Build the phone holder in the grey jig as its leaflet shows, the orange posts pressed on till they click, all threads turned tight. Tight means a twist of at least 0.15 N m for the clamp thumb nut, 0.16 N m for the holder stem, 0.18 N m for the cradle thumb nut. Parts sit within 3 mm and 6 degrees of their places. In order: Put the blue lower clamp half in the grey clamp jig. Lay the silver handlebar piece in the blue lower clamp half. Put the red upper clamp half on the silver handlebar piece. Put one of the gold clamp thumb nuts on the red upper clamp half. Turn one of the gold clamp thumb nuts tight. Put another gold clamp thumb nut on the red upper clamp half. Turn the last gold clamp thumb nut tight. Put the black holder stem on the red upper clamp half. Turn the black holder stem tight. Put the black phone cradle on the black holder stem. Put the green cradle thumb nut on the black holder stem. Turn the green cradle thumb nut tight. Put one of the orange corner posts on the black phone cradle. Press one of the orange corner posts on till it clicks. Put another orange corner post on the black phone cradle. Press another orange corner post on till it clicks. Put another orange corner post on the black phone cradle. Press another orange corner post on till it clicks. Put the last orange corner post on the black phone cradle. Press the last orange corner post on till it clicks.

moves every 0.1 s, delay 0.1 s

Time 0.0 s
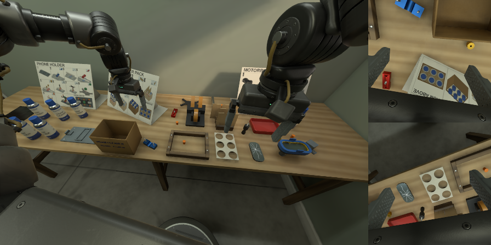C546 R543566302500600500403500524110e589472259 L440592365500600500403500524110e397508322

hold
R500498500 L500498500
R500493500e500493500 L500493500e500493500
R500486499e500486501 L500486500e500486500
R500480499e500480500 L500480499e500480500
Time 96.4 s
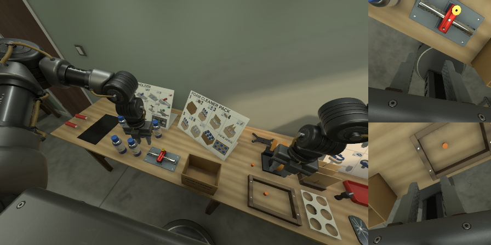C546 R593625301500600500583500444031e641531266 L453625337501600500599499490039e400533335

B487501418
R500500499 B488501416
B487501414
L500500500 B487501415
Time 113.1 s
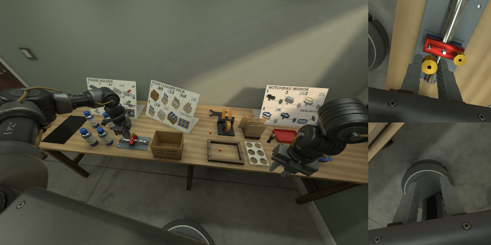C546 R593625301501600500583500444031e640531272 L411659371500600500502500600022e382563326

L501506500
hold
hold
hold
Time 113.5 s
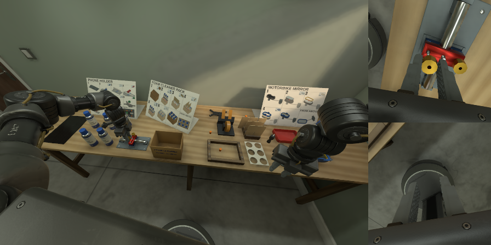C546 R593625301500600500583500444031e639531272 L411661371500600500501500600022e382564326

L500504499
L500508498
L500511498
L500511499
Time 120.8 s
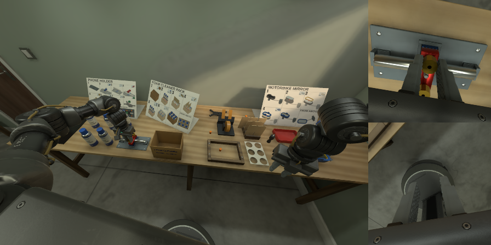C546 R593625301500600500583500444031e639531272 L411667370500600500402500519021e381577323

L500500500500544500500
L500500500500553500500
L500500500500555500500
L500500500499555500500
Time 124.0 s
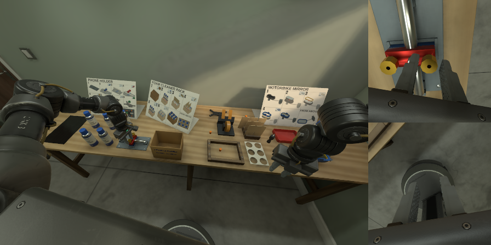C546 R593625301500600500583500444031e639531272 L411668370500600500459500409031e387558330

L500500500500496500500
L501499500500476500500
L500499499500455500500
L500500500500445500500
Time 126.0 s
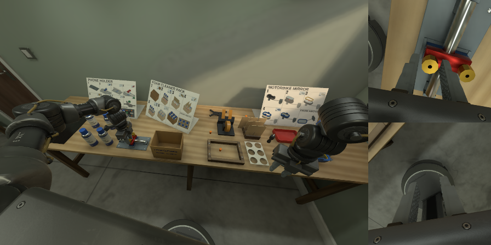C546 R593625301501600500583500444031e639531272 L411667370500600500483500599031e381573324

L500499501500444500500
L500500500500443500500
L500500500500444500500
L500500500500443500500
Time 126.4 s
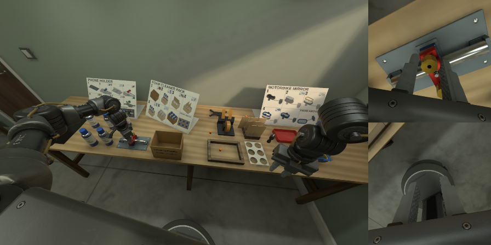C546 R593625301500600500583500444031e639531272 L411667371500600500415500553031e381576323

L500500500500443500500e501502500
L500500499500444500500e500497501
L501499500500448500500
L500500499500467500500
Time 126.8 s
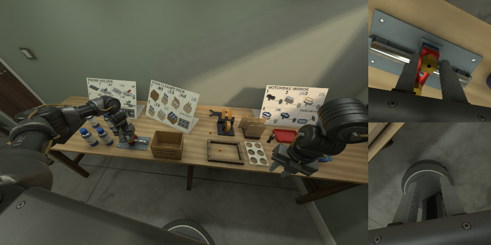C546 R593625301500600500583500444031e639531272 L411667371500600500403500474031e382577323

L500500500
hold
hold
L501500500500500500469
hold
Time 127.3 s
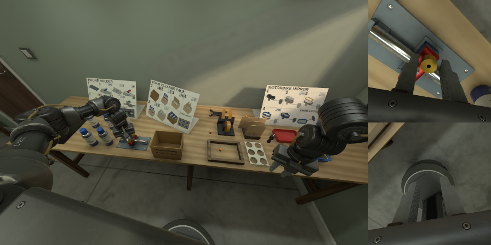C546 R593625301501600500583500444031e639531272 L411667370500600500407500464031e382578323

hold
hold
L499500500500504500500
L499500500500524500500
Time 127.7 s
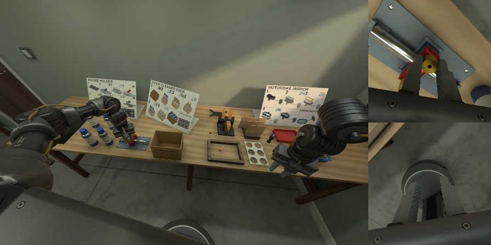C546 R593625301501600500583500444031e639531272 L411667371500600500407500464021e382578323

L500500500500545500500
L500500500500554500500e500491503
L500500500500556500500
L500500500499555500500
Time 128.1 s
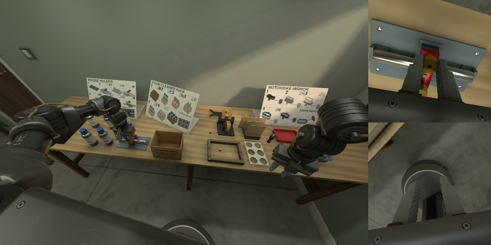C546 R593625301501600500583500444031e639531272 L411667371500600500404500528021e382574324

L500500500499557500500
L500500500500557500500
L500500499500557500500e501491503
L500500499500557500500
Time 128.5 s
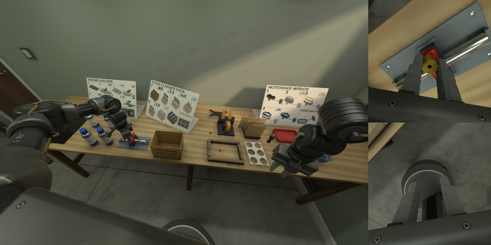C546 R593625301501600500583500444031e639531272 L411667371500600500457500590021e382572325

L500500499500557500500
L500500499500557500500
L500500499500556500500
L500500499500556500500e503491505
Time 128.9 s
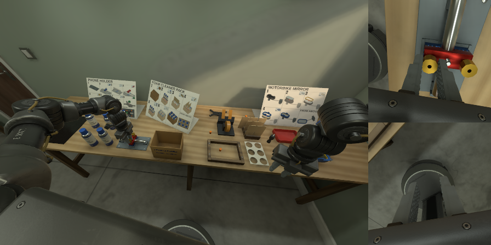C546 R593625301500600500583500444031e639531272 L411667371500600500540500591021e382569325

L500500499499556500500
L500500499499557500500
L500500499500556500500
L500500499500556500500
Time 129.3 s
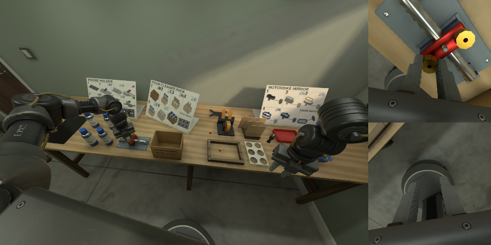C546 R593625301500600500583500444031e639531272 L411667371500600500595500531021e383565327

L500500499500556500500
L500500499500556500500e504489504
L500500499500557500500
L500500499499557500500
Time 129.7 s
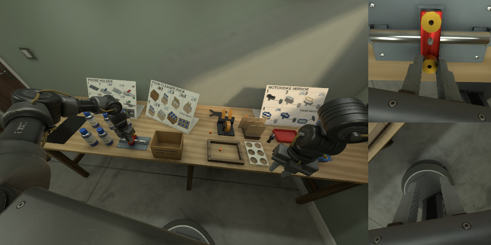C546 R593625301500600500583500444031e639531272 L411668371500600501581500441021e385562328

L499500499499557500500
L499500499500557500500e501496501
L499500499500557500500e499502500
L499500499500557500500
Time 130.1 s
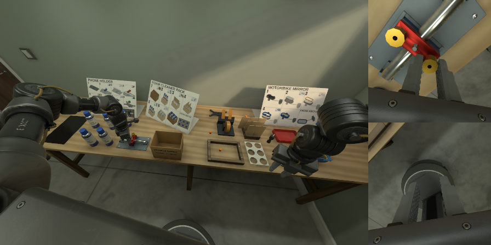C546 R593625301500600500583500444031e639531272 L411667370500600500519500402021e386560329

L499500499500553500500
L500500500500533500500
L500500500499511500500
hold
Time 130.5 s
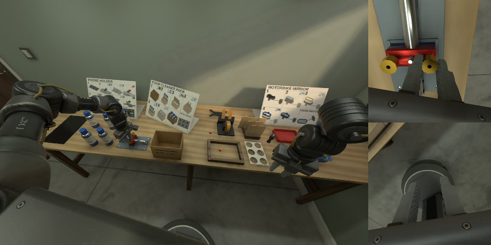C546 R593625301500600500583500444031e639531272 L411667371500600500460500409021e386558330

L500500499500500500500
hold
hold
L499500500500500500510
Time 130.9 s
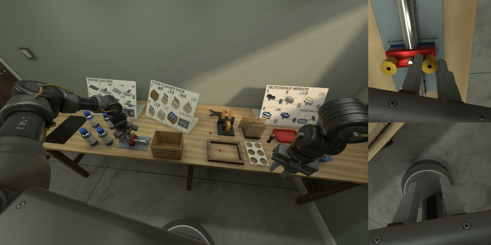C546 R593625301500600500583500444031e639531272 L411667370500600500459500409021e386558329

hold
hold
hold
L501500500500496500500
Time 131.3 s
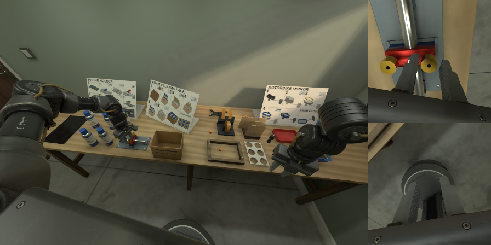C546 R593625301501600500583500444031e639531272 L411668371500600500459500409031e386558330

L501500500500477500500
L500500500500456500500
L500500499500446500500
L500500500500443500500
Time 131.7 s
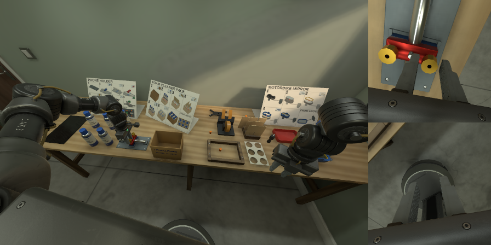C546 R593625301500600500583500444031e639531272 L411668370500600500512500401031e385561328

L500500500500443500500
L500500500500444500500
L500500500500443500500
L500499500500443500500
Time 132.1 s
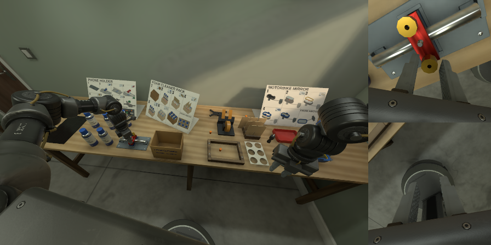C546 R593625301500600500583500444031e639531272 L411668370500600500583500444031e383565327

L500499500500444500500
L499500499499443500500e499505498
L500500500499444500500
L501500500500444501500
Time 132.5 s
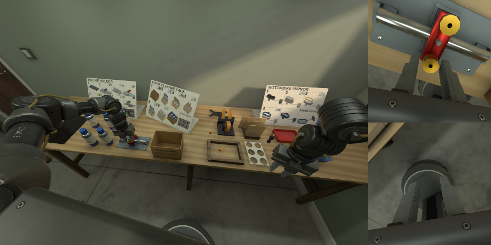C546 R593625301501600500583500444031e639531272 L411668371501600500597500525031e383569326

L501500500500444501500
L500500500500443500500
L499500499500444500500
L500500500500444500500
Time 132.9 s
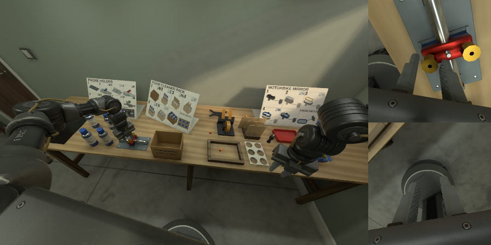C546 R593625301500600500583500444031e639531272 L411668370500600500545500589031e382572324

L500500500500444500500e499504498
L500500500500444500500
L500500500500444500500
L500500500500443500500
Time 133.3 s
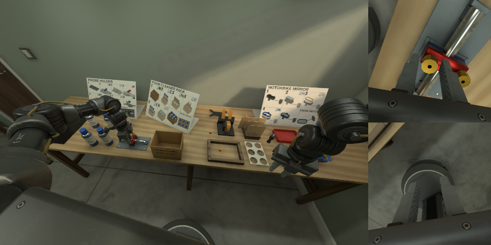C546 R593625301500600500583500444031e639531272 L411668370500600500464500593031e381575323

L500500500500444500500
L500500500499444500500
L500500500499444500500e501501500
L500500499500443500500e500497502
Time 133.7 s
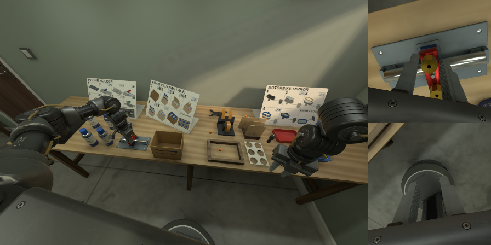C546 R593625301501600500583500444031e639531272 L411668370500600500406500535031e382578323

L501499500500443500500
L500500499500447500500
L500500500500467500500
L500500500500488500500
